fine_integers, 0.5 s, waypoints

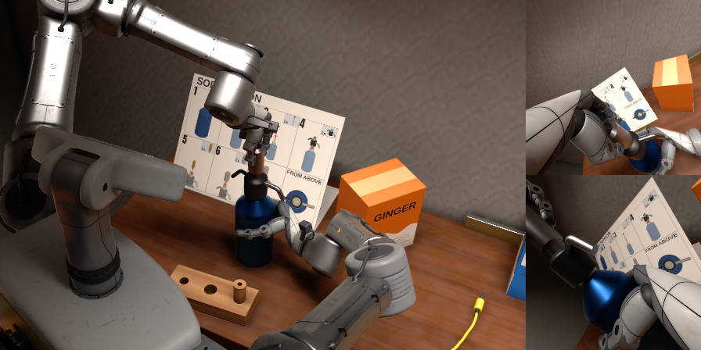R 573 270 127, -59 79 -18, 80 60 0, 72, tips 11 4 133, 25 95 135, 8 89 137, -10 96 132. L 585 253 311, 0 0 -100, -90 -45 0, 27, tips 15 -27 134, 25 -71 136, 7 -71 135, -11 -46 60. Base. Camera -215 -567 1212, 54 54 -64, 72 -69 3
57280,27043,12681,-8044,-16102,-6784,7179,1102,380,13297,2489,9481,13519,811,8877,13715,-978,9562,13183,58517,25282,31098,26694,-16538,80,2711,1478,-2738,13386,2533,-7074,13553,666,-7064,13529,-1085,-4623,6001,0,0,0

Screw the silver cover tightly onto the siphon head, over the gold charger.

57289,27007,12857,-8081,-16187,-6745,5688,106,3104,13091,2404,7390,13582,722,6784,13137,-959,8995,13179,58450,25330,31073,17078,-26327,133,1208,1527,-4936,12786,2371,-5924,13235,622,-5927,13107,-1083,-4611,6029,-4,1,-2
